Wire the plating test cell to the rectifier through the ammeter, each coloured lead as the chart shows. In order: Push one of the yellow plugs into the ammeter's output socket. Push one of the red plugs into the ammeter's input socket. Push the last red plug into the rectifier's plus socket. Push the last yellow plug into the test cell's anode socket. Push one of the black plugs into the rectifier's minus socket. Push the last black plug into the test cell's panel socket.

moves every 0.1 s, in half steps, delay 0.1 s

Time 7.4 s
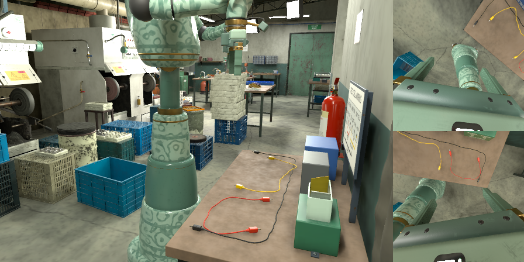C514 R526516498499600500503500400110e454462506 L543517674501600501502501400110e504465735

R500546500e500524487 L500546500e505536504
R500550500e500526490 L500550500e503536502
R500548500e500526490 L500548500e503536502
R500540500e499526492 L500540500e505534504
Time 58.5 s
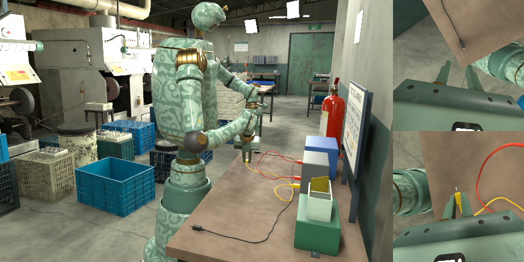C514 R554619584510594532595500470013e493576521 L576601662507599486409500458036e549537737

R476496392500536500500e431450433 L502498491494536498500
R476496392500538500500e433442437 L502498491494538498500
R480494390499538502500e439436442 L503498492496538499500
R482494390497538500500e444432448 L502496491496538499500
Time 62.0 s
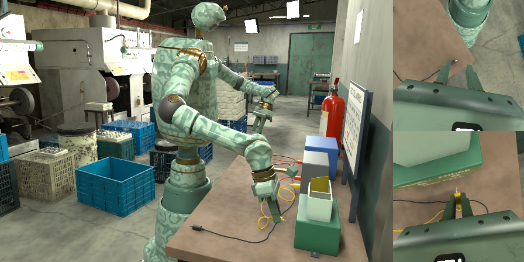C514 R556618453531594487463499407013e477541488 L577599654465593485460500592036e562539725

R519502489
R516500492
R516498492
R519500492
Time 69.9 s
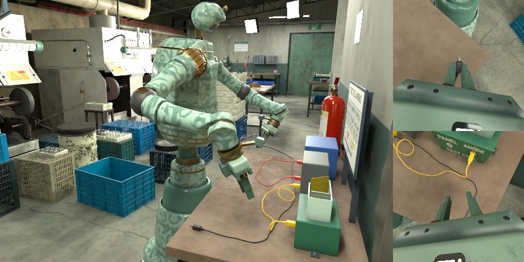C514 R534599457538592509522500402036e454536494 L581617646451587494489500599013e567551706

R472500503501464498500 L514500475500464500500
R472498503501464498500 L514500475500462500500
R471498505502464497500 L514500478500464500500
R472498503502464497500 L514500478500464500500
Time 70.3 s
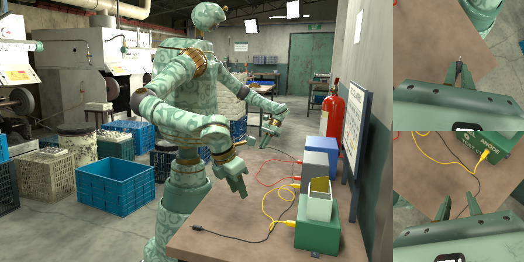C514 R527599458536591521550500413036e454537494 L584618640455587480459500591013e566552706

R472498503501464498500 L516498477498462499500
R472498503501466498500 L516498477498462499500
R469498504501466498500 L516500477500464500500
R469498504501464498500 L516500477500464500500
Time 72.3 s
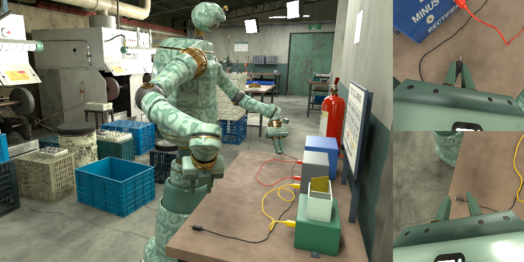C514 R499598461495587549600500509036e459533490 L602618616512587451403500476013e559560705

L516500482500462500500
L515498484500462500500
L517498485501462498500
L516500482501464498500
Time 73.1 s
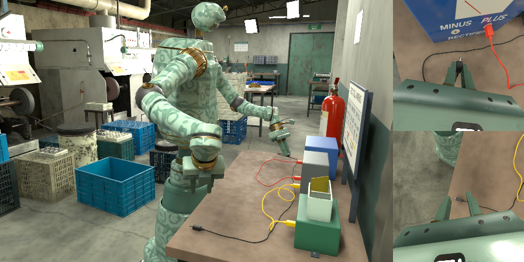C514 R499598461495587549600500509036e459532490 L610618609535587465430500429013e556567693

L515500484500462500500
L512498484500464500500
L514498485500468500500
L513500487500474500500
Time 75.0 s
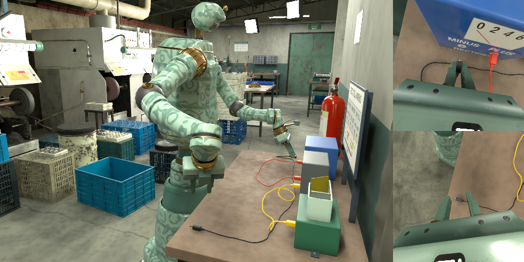C514 R499598461495587549600500509036e459532490 L616618603547587482464500407013e554571676

hold
L504498498
L510498497
L517498495
L519498495
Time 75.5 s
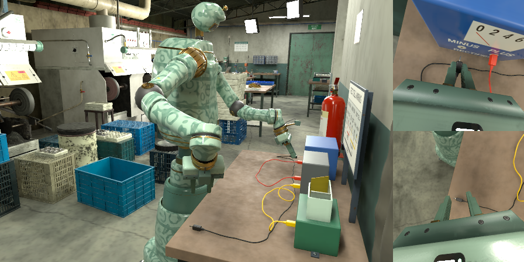C514 R499598461495587549600500509036e459532490 L617617603547587482464500407013e554571676

L519496495503500500500
L518498496
L518498494
L518500494498500499500
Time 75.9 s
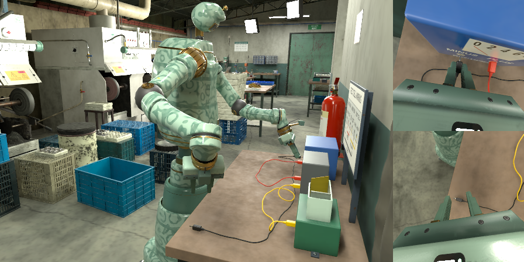C514 R499598461495587549600500509036e459532490 L620617602547587483464501407013e557569673

L521498493
L526498490498500496500
L527500491
L527500491
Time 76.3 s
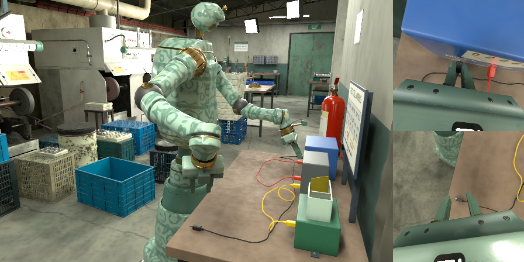C514 R499597461496587549600500509036e459532490 L623617601546587483464501407013e558568671

L526500493
L527500491
L527500491497498495500
hold
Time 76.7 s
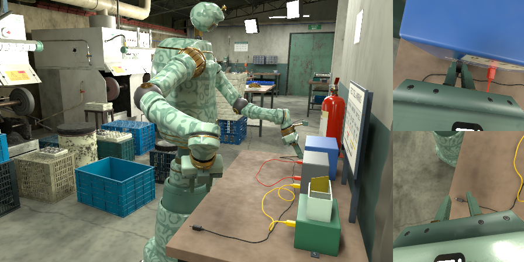C514 R498597461496587549600500509036e459532490 L624617601546587483463501407013e559567670

hold
L519500495
L512498497497500495500
L504498498498500496500
L497498500
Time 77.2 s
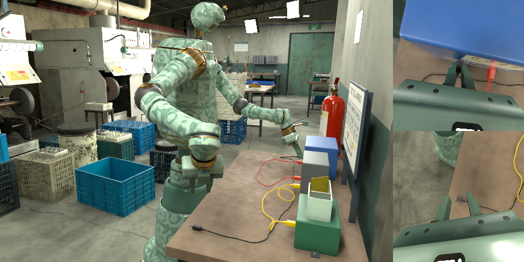C514 R499597461496587549600500509036e459532490 L624617601546587483464501407013e558567670

L497498500e501498508
L497498500498500499500
hold
hold
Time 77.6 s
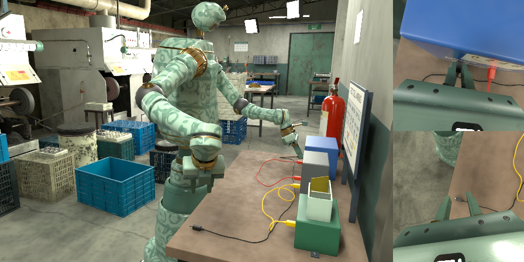C514 R499598461495587549600500509036e459532490 L624617601547587482464501407013e559567671

L497498500500500500523
hold
hold
hold
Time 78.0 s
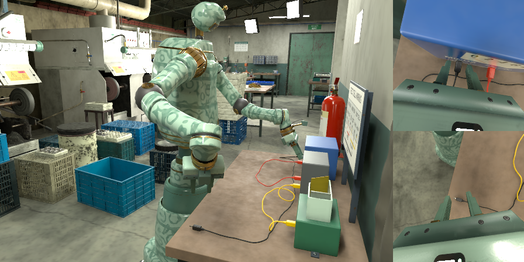C514 R499598461495587549600500509036e459532490 L623617601547586482464501407036e558567671

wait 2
R500502500500496500500 L496494502
R499504502500490500500 L492488504
R497508500500484500500 L484476508
R496512499500476500500 L475466509
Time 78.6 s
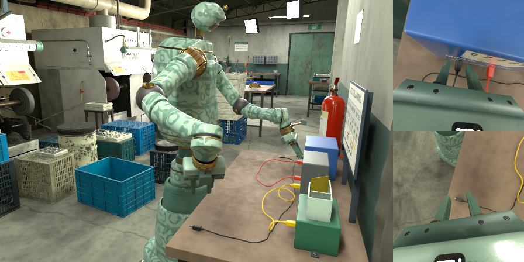C514 R499598461494587549599500512036e460533490 L623616601547586482464501407036e558568672

R496516499500470500500 L462454513
R496518499500466500500 L451448517
R496518499500464500500 L446446521
R496518499498464499500 L448452520
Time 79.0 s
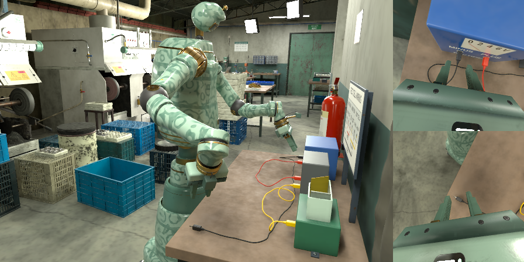C514 R498602461483586547594500533036e463534489 L615607604547586482464500407036e555570677

R497518498498464499500 L460464515
R495520496500464500500 L475478509
R495520496500464500500 L489490504
R497520498500464500500 L496496502
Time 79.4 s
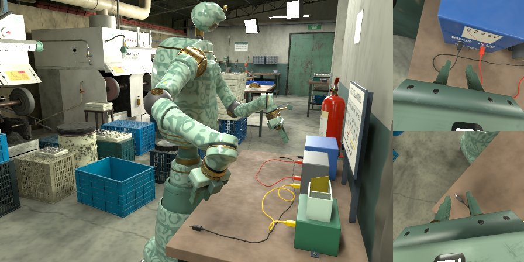C514 R497606460472587541582500557036e467537489 L606599607547586482464501407036e551573680

R497518498500464500500
R497518498498464499500
R497520498498464499500
R497520498500464500500
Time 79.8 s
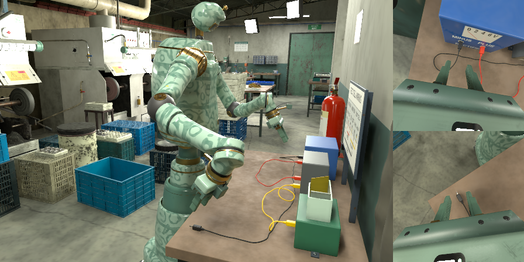C514 R497610460462587532564500577036e468541490 L606598607547586482464501407036e550573680

R497516498500468500500
R498514496498474499500
R498510499498480499500
R500506500500488500500
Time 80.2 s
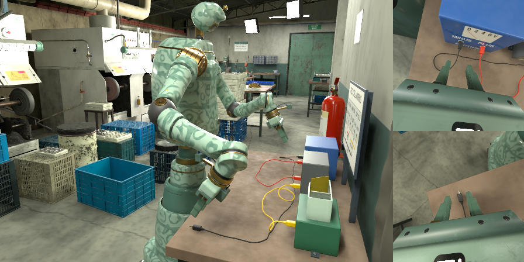C514 R496614459456587523545500589036e469544492 L606598607547586482464501407036e550573679

hold
R500500500500498500500
hold
hold
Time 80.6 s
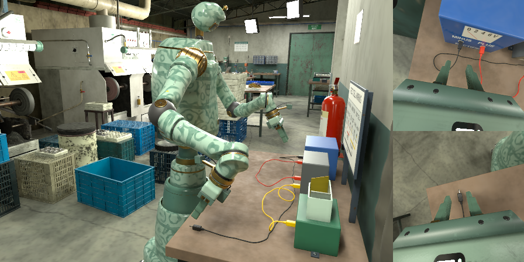C514 R496615459454587519538500593036e469545493 L606598607547586482464501407036e550573679

hold
R500508500
R500518500499502502500
R500530500
R502540501
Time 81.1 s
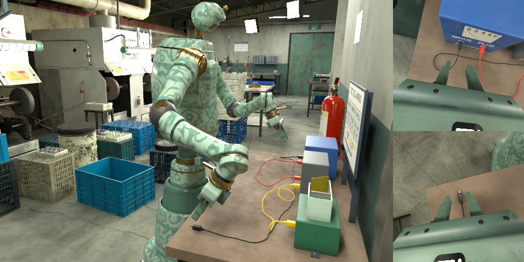C514 R496617459454587519539500592036e470547493 L606598607547586482464501407036e550573679

R500542500
R500536500
R500524500
R500514500
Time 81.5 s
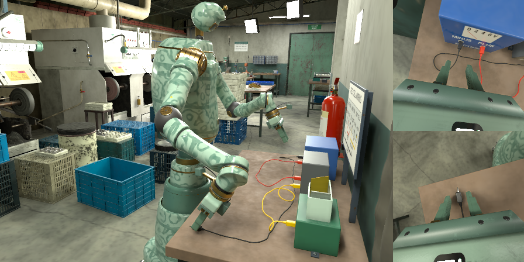C514 R496624459453586519539500592036e474552495 L606598607547586482464501407036e550573679

R500506500
hold
hold
R499498502500502500464
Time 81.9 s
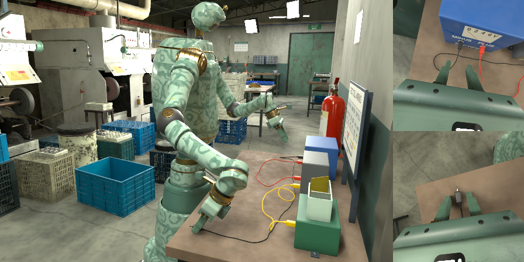C514 R496627459454587519539501592036e475553496 L606598607547586482464501407036e550573679

hold
R500500500
hold
R500500500
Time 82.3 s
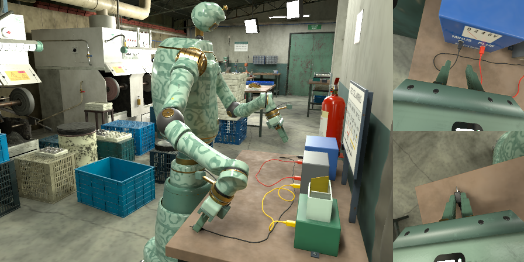C514 R496627459454586519540501592013e475553496 L606598607547586482464501407036e550573679

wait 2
R500494500
R500488500500502500500
R499478502500508500500
R499472502500516500500
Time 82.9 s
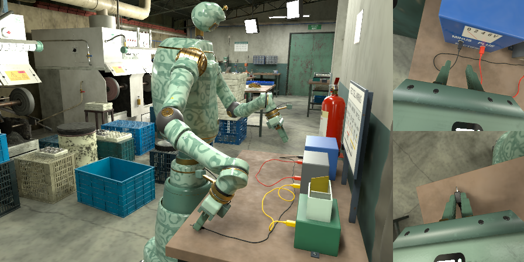C514 R496626459454587520541501591013e474552495 L606598607547586482464501407036e550573679

R500468503500524500500
R503468505500530500500
R509474507500536500500
R514480508500538500500e503492492
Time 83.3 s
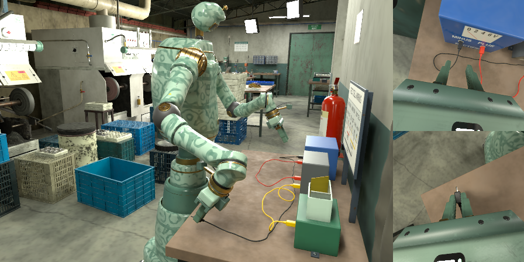C514 R497619460459587528557501582013e472548493 L606598607547586482464501407036e550573679

R521484509500538500500
R527488511500538500500
R527492511500536500500
R530492511500536500500
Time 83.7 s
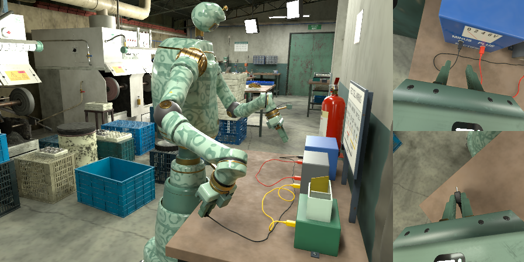C514 R502616461468587538578501562013e473546492 L606598607547586482464501407036e550573679

R533492510500538500500
R533494510500538500500
R531494512501538498500
R531492512500538497500
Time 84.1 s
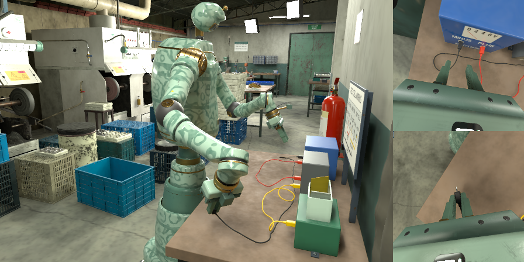C514 R509615464480587546592501538013e475545491 L606598607547586482464501407036e550573679

R531492509498536499500
R531494509500536500500
R534492509501538498500
R531492509500538500500
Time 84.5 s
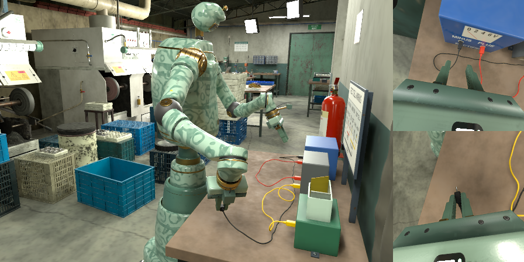C514 R516614466494587549599501511013e474544491 L606598607547586482464501407036e550573679

R531492509500538500500
R531492509501538498500
R529494508501536498500
R531494506500536500500
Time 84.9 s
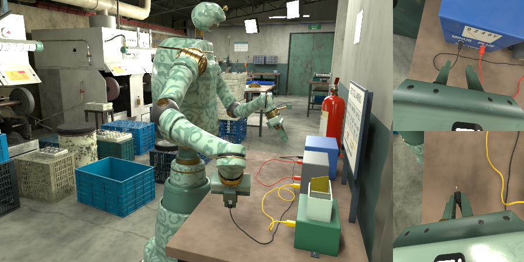C514 R523612467508587549598500482013e471544491 L606598607547586482464501407036e550573679

R532494507498538499500e484512510
R532494507498538499500e483514512
R531496506500538500500 Le505496504
R532498505500538500500
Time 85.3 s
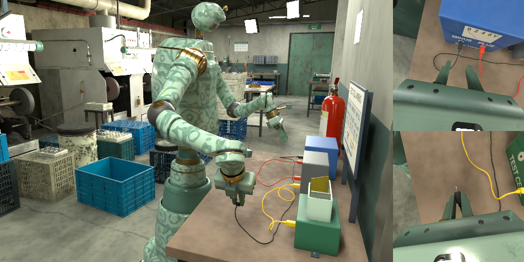C514 R529611469520587545591500459013e468546493 L606599607547586482464501407036e550573679

R531502506500538500500
R531504506500536497500
R532504505500536497500
R529506505500538500500
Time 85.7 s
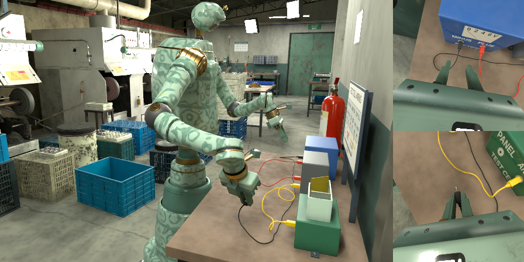C514 R537612470534587536574499433013e465548496 L606598607547586482464501407036e551573680

R529506505500538500500
R529506505500536500500
R529506505500536500500
R530506503498538499500
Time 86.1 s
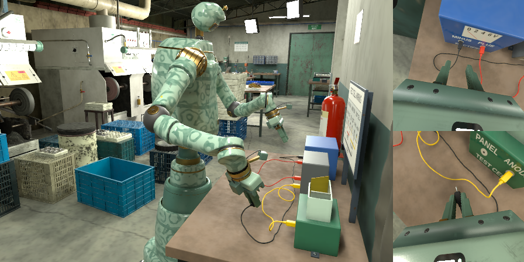C514 R542613470541587527555500417013e463551498 L606598607547586482464501407036e551573680

R529506505498538499500
R528506504500538497500e499520517
R528506504501536498500e502522517
R528506504500536500500e505520514
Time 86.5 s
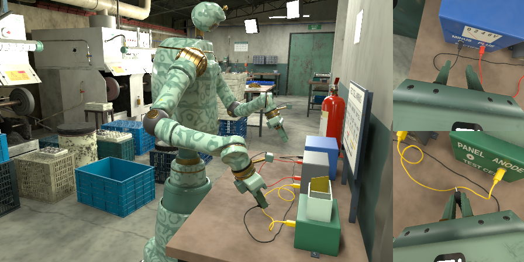C514 R550615471548587512526499403013e462555502 L606598607547586482464501407036e551573680

R528506504500538500500
R529504502498538499500
R528506504500538500500
R528504504500538500500
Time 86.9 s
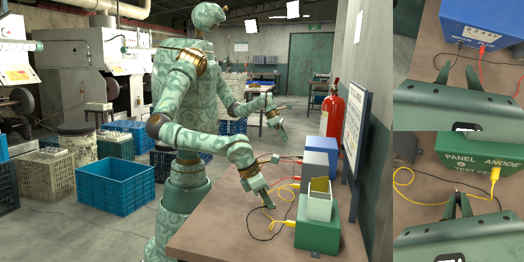C514 R556617472550587498498499400013e464559504 L606598607547586482464501407036e551573680

R525506504500536500500
R525506504500534500500
R522504502498528499500
R517502501498520499500
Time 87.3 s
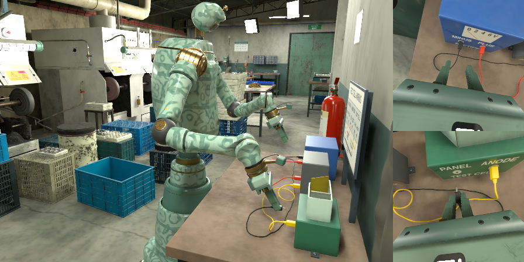C514 R561618472548587485472499404013e468564508 L606598607547586482464501407036e551573680

R510500500500512500500
R506500499500506500500
R503500500
hold
